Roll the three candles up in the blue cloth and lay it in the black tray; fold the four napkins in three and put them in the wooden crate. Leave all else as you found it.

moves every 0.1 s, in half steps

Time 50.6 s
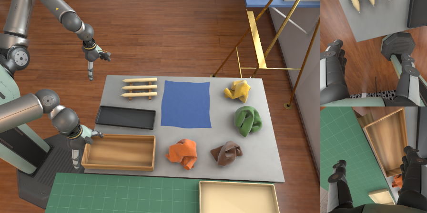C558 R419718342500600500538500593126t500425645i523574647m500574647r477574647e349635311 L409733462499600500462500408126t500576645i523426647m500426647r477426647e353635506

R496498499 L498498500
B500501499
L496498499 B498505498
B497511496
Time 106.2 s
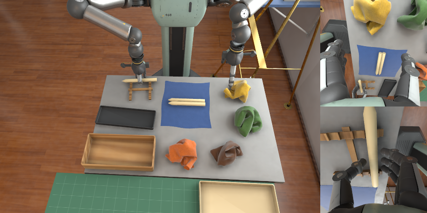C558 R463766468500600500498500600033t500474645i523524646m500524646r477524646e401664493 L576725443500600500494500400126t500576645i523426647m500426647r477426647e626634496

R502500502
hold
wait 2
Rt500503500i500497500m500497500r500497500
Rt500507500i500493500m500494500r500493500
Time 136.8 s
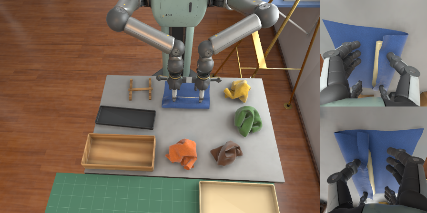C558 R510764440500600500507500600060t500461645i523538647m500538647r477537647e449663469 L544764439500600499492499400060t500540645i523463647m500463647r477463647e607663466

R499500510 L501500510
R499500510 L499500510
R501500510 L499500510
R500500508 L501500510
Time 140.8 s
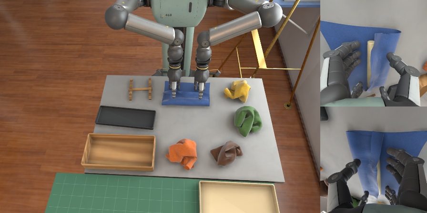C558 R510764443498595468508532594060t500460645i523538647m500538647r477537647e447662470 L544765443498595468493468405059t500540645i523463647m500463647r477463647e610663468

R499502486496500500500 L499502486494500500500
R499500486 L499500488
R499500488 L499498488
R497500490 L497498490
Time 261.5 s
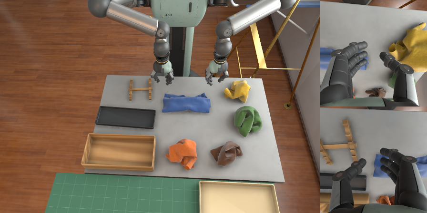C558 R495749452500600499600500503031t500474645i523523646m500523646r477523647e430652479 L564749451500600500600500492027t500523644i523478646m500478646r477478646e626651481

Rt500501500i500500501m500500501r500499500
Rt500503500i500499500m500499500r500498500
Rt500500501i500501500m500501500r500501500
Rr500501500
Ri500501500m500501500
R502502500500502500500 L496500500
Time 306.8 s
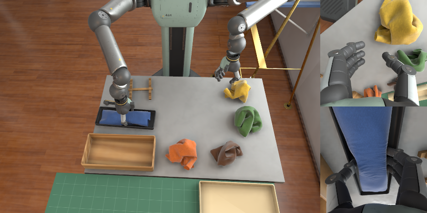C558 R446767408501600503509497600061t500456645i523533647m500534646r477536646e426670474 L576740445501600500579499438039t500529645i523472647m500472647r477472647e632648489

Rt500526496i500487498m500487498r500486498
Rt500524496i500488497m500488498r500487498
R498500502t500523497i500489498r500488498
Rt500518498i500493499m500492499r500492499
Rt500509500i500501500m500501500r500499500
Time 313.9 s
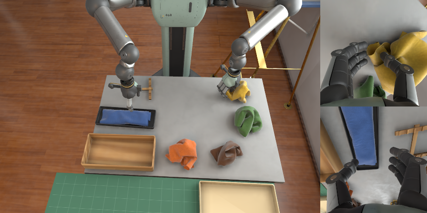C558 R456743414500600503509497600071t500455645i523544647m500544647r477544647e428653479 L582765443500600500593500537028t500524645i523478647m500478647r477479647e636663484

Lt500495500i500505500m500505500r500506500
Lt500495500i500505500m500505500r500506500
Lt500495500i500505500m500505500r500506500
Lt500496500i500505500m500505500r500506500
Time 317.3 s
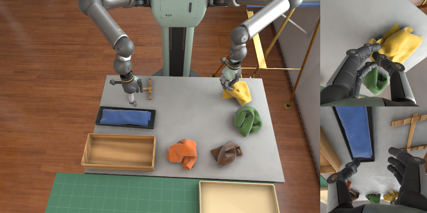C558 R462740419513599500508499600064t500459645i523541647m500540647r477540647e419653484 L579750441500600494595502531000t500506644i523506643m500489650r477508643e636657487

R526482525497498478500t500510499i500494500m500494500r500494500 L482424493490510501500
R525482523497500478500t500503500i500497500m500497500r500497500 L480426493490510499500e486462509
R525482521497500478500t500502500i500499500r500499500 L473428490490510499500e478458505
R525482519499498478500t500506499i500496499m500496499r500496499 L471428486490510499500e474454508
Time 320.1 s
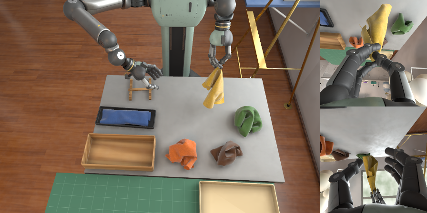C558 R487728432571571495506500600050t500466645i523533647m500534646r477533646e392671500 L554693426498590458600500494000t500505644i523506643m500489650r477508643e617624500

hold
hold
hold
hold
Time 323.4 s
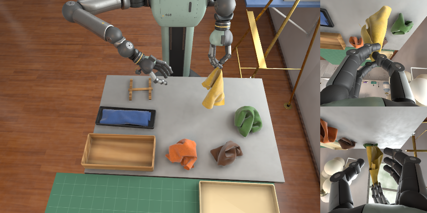C558 R498725435576559473524513596044t500469644i523531647m500531646r477531646e388678506 L554693426498591458600500494000t500505644i523506643m500489650r477508643e617624500

R553484515481524483500t500502500i500499500m500499500r500499500
R553484517479522483500t500507498i500496499m500496499r500496499e502516496
R553484515479522483500t500501500i500497500m500497500r500497500
R553484515481524483500t500502500i500498500m500499500r500499500
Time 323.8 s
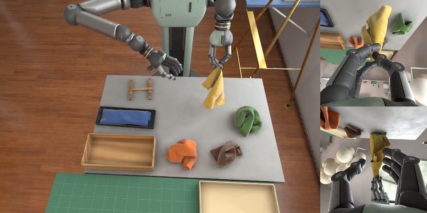C558 R511721438575542450545523586038t500473644i523527646m500528646r477528646e388682505 L555693426498591458600500494000t500505644i523506643m500489650r477508643e617624500

R553484515481524481500t500505500i500497500m500497500r500497500
R553484515479522481500t500500501i500499500m500498500r500499500
R553486511481522483500t500503500i500498500m500498500r500498500
R554494497485518489500t500497500i500500501r500500501e549536443
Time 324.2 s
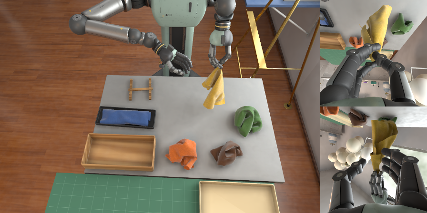C558 R523718439570525433561527574034t500475645i523526646m500526646r477526646e393690497 L554693426498591458600500494000t500505644i523506643m500489650r477508643e617624500

R555502481492510494500t500498500i500501500
R552506471496504496500i500501500
R546508467
R535506474
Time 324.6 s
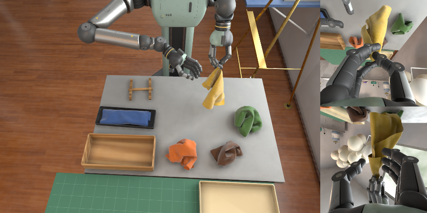C558 R533719433568522430564528572036t500473644i523527647m500526646r477527647e404694486 L555693426498591458600500494000t500505644i523506643m500489650r477508643e617624500

R525504482
R514502493
hold
R500498502
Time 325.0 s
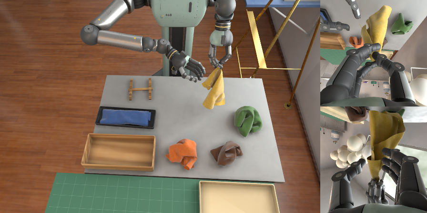C558 R536720431568522430564528571036t500473644i523527647m500526646r477527647e408695483 L555693426498590458600500494000t500505644i523506643m500489650r477508643e617624500

hold
hold
hold
R502500498i500499500r500499499
R506500494t500502500r500497499
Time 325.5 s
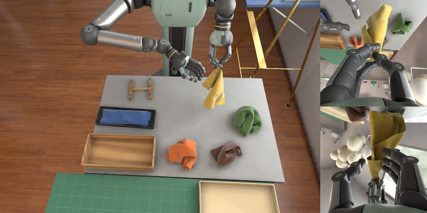C558 R536720430568522430564528571036t500473644i523527647m500526646r477526647e408695483 L555693426498590458600500494000t500505644i523506643m500489650r477508643e617624500

R511502489t500507499i500496499m500497500r500495499
R515506485t500502500i500497500m500498500r500498500
R517506485t500502500i500498500r500499500
R519506485t500506499i500496500m500497500r500497500
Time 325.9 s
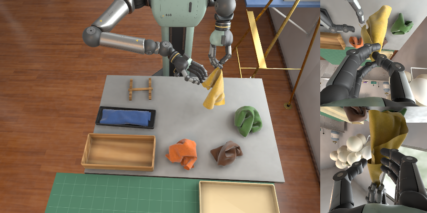C558 R539721427568522430564528572030t500476644i523524646m500524646r477523646e411696481 L555693426498591458600500494000t500505644i523506643m500489650r477508643e617624500

R517506485500500502500t500500501i500499500m500498500r500499500
R517506485t500502500i500498500m500499500r500499500
R513502487t500498501i500500501e517496489
R510502491e512494491
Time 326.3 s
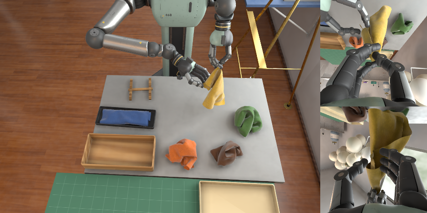C558 R542723424568523430564528572027t500478644i523522646m500522646r477522646e415696478 L555693426498591458600500494000t500505644i523506643m500489650r477508643e617624500

hold
hold
Ri500500499
hold
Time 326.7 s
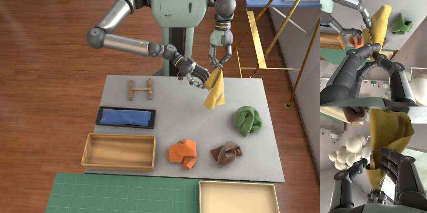C558 R543723423568523430564528572028t500477645i523522647m500522646r477522646e416696478 L555693426498590458600500494000t500505644i523506643m500489650r477508643e617624500

hold
Rt500501500i500499500
Rt500505500i500496500m500497500r500496500
Rm500496500
Rt500505500i500496500r500496500
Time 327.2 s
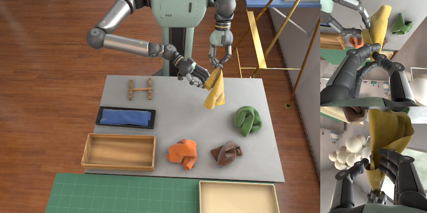C558 R543723423568523430564528572021t500481645i523518646m500520646r477519646e416696478 L555693426498591458600500494000t500505644i523506643m500489650r477508643e617624500

Rt500505500i500496500m500496500r500496500
Rt500505500i500496500m500496500r500496500
Rt500505500i500496500r500496500
Rt500505500i500496500m500496500r500496500
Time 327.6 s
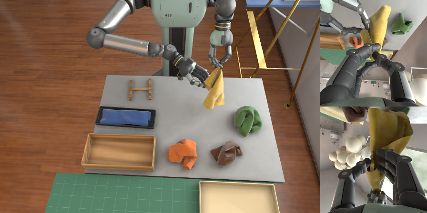C558 R543723423568523430564528572012t500486645i523514646m500516646r477514646e416696478 L555693426498591458600500494000t500505644i523506643m500489650r477508643e617624500

Rt500505500i500496500m500496500r500496500
Rt500505500i500496500r500496500
Rt500505500i500495500m500496500r500496500
Rt500505500i500495500m500496500r500496500
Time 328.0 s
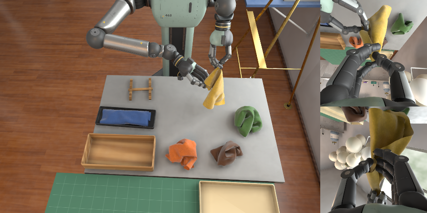C558 R543723423568523430564528572003t500491645i523509646m500511646r477510646e416696478 L555693426498591458600500494000t500505644i523506643m500489650r477508643e617624500

Rt500505500i500495500m500496500r500496500
Rt500505500i500495500m500496500r500496500
Rt500506500i500495500m500495500r500496500
Ri500495500m500494500r500495500
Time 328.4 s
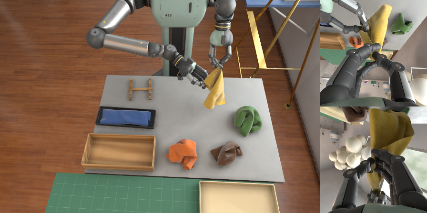C558 R543723423568523430564528572000t500493647i523504647m500511648r477505646e416696478 L555693426498591458600500494000t500505644i523506643m500489650r477508643e617624500

Rt500503499i500496500m500498499r500495500
Rt500505498i500499500m500496498r500498500
Rt500510495i500497499m500493497r500498499
Rt500516492i500495497m500489496r500496497
Rt500520489i500493496m500486495r500494496
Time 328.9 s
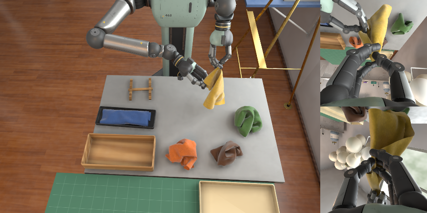C558 R543723423568523430564528572000t500495646i523499646m500512648r477501646e416696478 L555693426498591458600500494000t500505644i523506643m500489650r477508643e617624500

hold
Rr500497499
hold
hold
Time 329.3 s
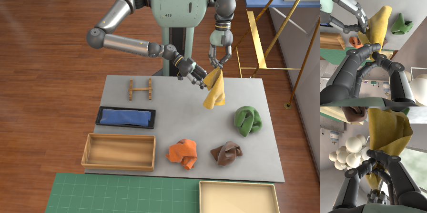C558 R543723423568523430564528572000t500497646i523494643m500513648r477498644e416696478 L555693426498591458600500494000t500505644i523506643m500489650r477508643e617624500

hold
hold
Lm500519492
hold
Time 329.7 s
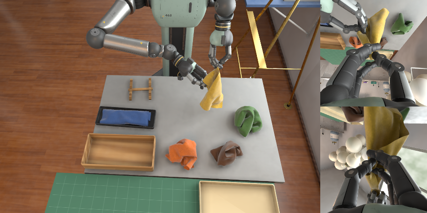C558 R543723423568523430564528572000t500497646i523494643m500513648r477498644e416696478 L555693426498591458600500494000t500504644i523506643m500489650r477508643e617624500

hold
hold
hold
hold
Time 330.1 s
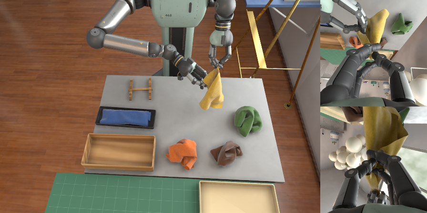C558 R543723423568523430564528572000t500497646i523494643m500513648r477498644e416696478 L555693426498591458600500494000t500504644i523506643m500489650r477508643e617624500

hold
hold
hold
hold
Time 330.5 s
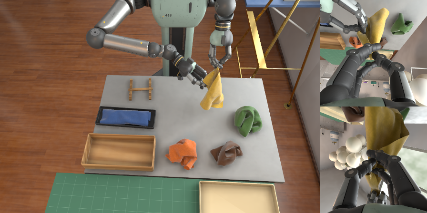C558 R543723423568523430564528572000t500497646i523494643m500513648r477498644e416696478 L555693426498591458600500494000t500504644i523506643m500489650r477508643e617624500

hold
R496496502504496500500 L500498502500502500500
R492494502508492500500 L500500502500504502500
R488492501514490499500 L500500502502506504500
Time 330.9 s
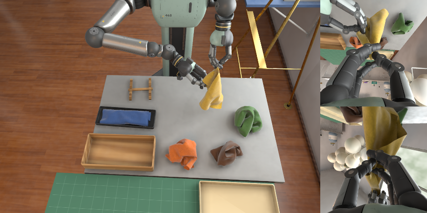C558 R543723423569524432562527573000t500497646i523494643m500513648r477498644e414694479 L555693426497591458600500493000t500504644i523506643m500489650r477508643e618624500

R486492503520486499500 L502500502502506504500
R482492503524482501500 L502500502502508504500
R480490503526480500500 L502500502502510504500
R480490501528480498500 L502500502502510504500
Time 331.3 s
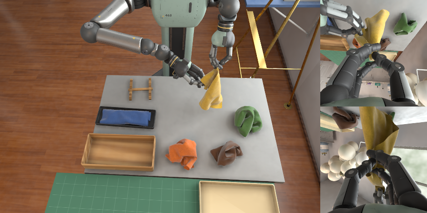C558 R539721423578534447552512584000t500497645i523494643m500514648r477498644e410689481 L555693426491591460599504487000t500504644i523506643m500489650r477508643e621626501

R480490501528480498500 L502500502502510506500
R480490501528480500500 L502500502502510506500
R482488501528478500500 L502500502502510506500
R482486503528478498500 L502500502502510504500
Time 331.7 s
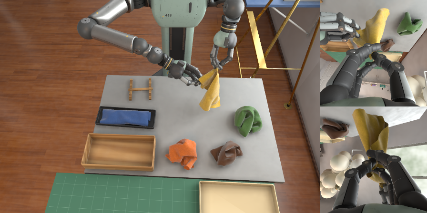C558 R536719424584542465541496591000t500497645i523494643m500514649r477499645e407685483 L555694426485591462598508480000t500504644i523506643m500488650r477508643e625629501

R482484503524480501500 L504502502502510504500
R484478503511486509500 L504502502502512506500
R488474505495490518500e514450495 L504504502500514508500
R492468504485492525500 L504504504500516508500
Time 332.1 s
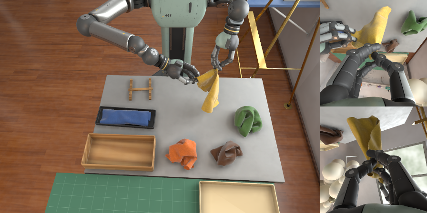C558 R532716424585548481529486595000t500499644i523494643m500515649r477500645e409678483 L555695426479591465595512472000t500503644i523506643m500488650r477508643e629632501

R492466504480492527500 L504506504502516508500
R492466504480492527500t500515492 L502508502502516508500
R492464504480494527500 L502508500500518508500
R494466504481494525500 L502506500500516508500
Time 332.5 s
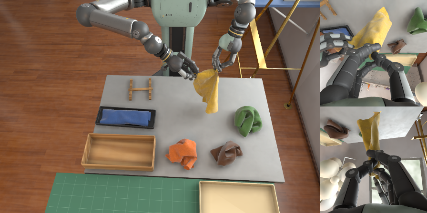C558 R530709425576562478524505597000t500500644i523494643m500515649r477498644e413665483 L556697426469590469590518461000t500503643i523506643m500488650r477508643e633636501

R496468504483494521500 L502504502500514508500
R494474504487496517500 L502504502500510506500
R494482504491498513500 L500502502500508504500
hold
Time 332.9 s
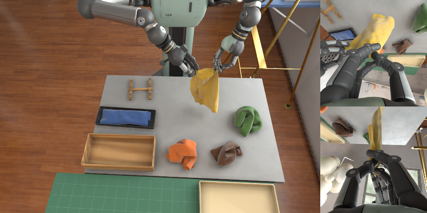C558 R529703425566570473519519596000t500502643i523494643m500516650r477498644e416657484 L557698426461588473585523452000t500503643i523506643m500488650r477508643e636640501

hold
R498498502500500500500
hold
hold
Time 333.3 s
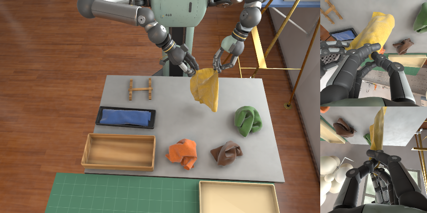C558 R529703425566570473519520596000t500502643i523494643m500516650r477498644e417656484 L556698426461588474585523452000t500503643i523506643m500488650r477508643e636640501

R500496502
R500496502500500502500 Lt500489494r500499500
R500494502 L500498504500502500500t500494496i500496501m500515493r500495501
R500494502498500502500 Lt500498499i500493503m500511495r500491503
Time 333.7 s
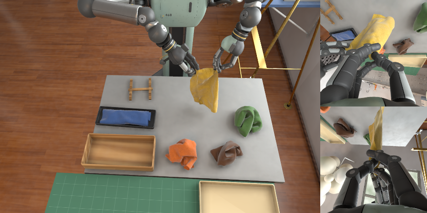C558 R529703425565571473519520596000t500502643i523494643m500516650r477498644e418655484 L556698426461588474584523451000t500503643i523505643m500488650r477507643e636640501

R500492502498500504500 L502496502498502500500t500506501i500487503m500504496r500485503
R500492504498500504500 L502496502498504500500t500504502i500492503m500507496r500490503
R500492504498500504500 Lt500507502i500492501m500504496r500491501
R500492502498500504500 L500496502498502500500i500496501m500504497r500496501
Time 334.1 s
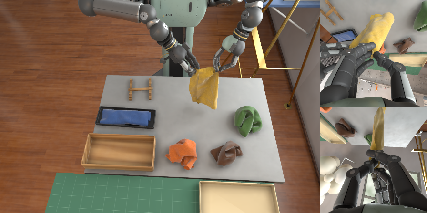C558 R530701425563573472518522596000t500502643i523494643m500516650r477498644e419653484 L557697426460588474583523449001t500509645i523494646m500490648r477494646e637640502

R500490502498498504500 L500496502498504500500t500508500i500494500m500500497r500494500
R500490502 L502496504t500504500i500498500m500501498r500498500
R500490502498500504500 L506498504500502502500t500505500i500496500m500496499r500495500e502498504
R500490502 L510498501498504502500t500501500m500497501r500497500
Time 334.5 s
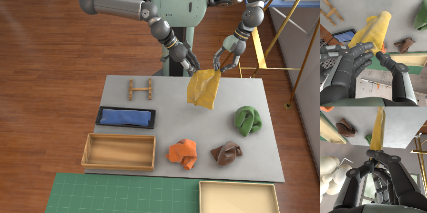C558 R530700425561574472516523596000t500502643i523494643m500516650r477497644e421651484 L558697426459587474582523448006t500515645i523490646m500491645r477490646e638640502

R502488504498500506500t500511493 L516500501496512504500t500503500i500494500m500493502r500494500
R502486504496500506500 L522502501496518506500t500501499i500497500m500496501r500497500
R504484502496500508500 L530504500494524506500t500504500i500495500m500494501r500495500
R502482502497498510500 L536506500492528508500t500501500i500498500m500498500r500499500
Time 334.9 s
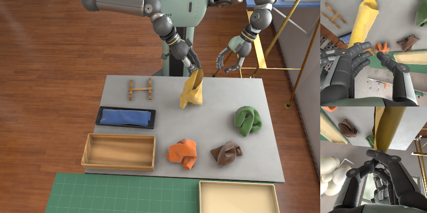C558 R530697425557576470515526595000t500503642i523494643m500516650r477497643e424648484 L563698426452585477574524437014t500517645i523485646m500485646r477485646e642644505

R504480502497498510500 L538508500493530510500t500504500i500496500m500496500r500496500
R504480504496498508500 L540508500494532508500t500502500i500498500m500499500r500498500e518534499
R502480502496500508500e524474507 L540508500494532508500t500505500i500495500m500495500r500495500
R502480502497500510500 L538510498492530508500t500502500i500499500m500498500r500499500
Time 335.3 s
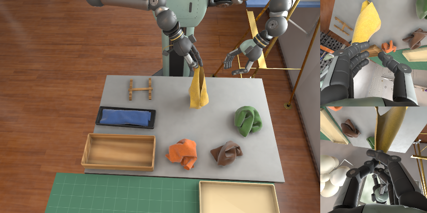C558 R531694425553579469512529595000t500503642i523494643m500516650r477497643e429642485 L570699425443581484558526422019t500519645i523482647m500482646r477482646e647651506

R504480504497498510500 L534516500490530509500t500504500i500496500m500496500r500496500
R506482504496498508500 L530526500490530509500t500502500i500499500m500499500r500499500e505526486
R506484502496500508500 L526534498488530509500t500505500i500495500m500496500r500495500e507532486
R506484502499500510500 L522542499485528509500t500502500i500499500m500499500r500499500e510532491
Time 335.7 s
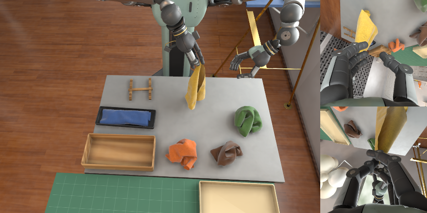C558 R533690425547582467509532594000t500503642i523494643m500516650r477497643e434637486 L578705425434575494534523409027t500523645i523479647m500479646r477479646e649656505

R508482502499500510500 L520548501483526509500t500504500i500496500m500495500r500496500e510530495
R508484504498500508500 L516552503482526507500t500501500i500499500m500498500r500499500e508532492
R508486504498500508500 L514556503482526507500t500504500i500495500m500495500r500495500e503532486
R508486500498502508500 L514556501485526509500t500501500i500499500m500499500r500498500e501534482
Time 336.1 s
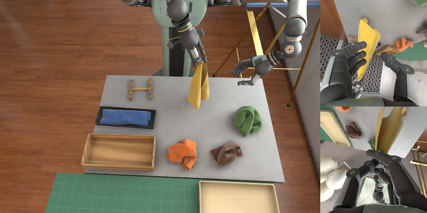C558 R535687425541585467507533594000t500503642i523494643m500516650r477497643e441633487 L582716425428569498514512402034t500526645i523475647m500475646r477475646e651663504

R508486500498502508500 L514552499485524509500t500504500i500496500m500497500r500496500
R508488502500500508500 L512546501484522507500i500498500r500498500
R504490504500500506500 L508532502488518505500
R502490504 L506524502492512502500
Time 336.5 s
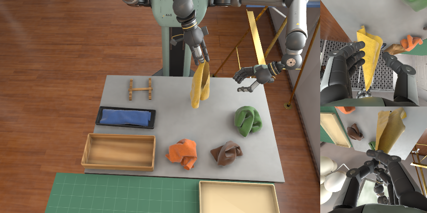C558 R537685425536587467506534594000t500503642i523494643m500516650r477497643e447630488 L585726424424565504497502400040t500530645i523472647m500472646r477472647e651667501

hold
L498502504
L498498504500500500500
L498498502
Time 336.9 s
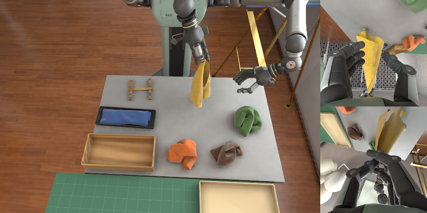C558 R537684425536587466506534594000t500503642i523494643m500516650r477497643e448629489 L586728424424565504494500400040t500530645i523472647m500472646r477472647e651668501

hold
hold
hold
hold
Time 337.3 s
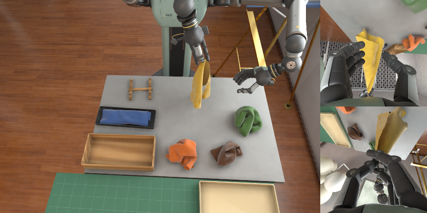C558 R537684425536587466506534594000t500503642i523494643m500516650r477497643e448629489 L586728424424565505494500400040t500530645i523472647m500472646r477472647e651668501

hold
hold
hold
hold
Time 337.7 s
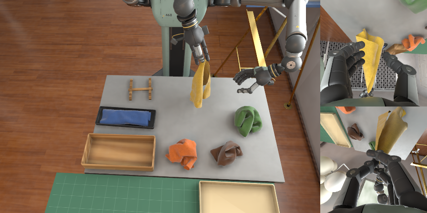C558 R537684425536587466506534594000t500503642i523494643m500516650r477497643e448629489 L586728424424565505494500400040t500530645i523472647m500472646r477472647e651668501

hold
hold
hold
hold
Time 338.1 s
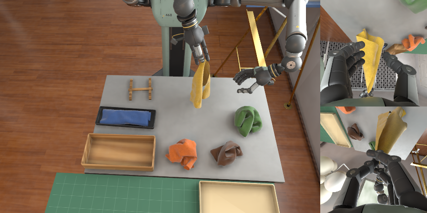C558 R537684425536587466506534594000t500503642i523494643m500516650r477497643e448629489 L586728424424565505494500400040t500530645i523472647m500472646r477472647e651668501

hold
hold
hold
R498498502498494504500
R498498500494488506500
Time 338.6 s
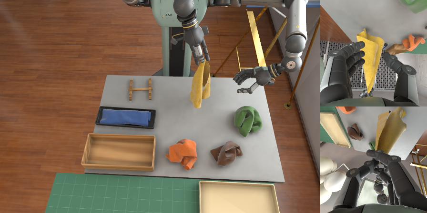C558 R537684425535587467504534594000t500503642i523494643m500516650r477497643e448629489 L586728424424565505494500400040t500530645i523472647m500472646r477472647e651668501

R498496498492482508500
R498496498491478513500
R498494498491474515500
R498494496489472515500
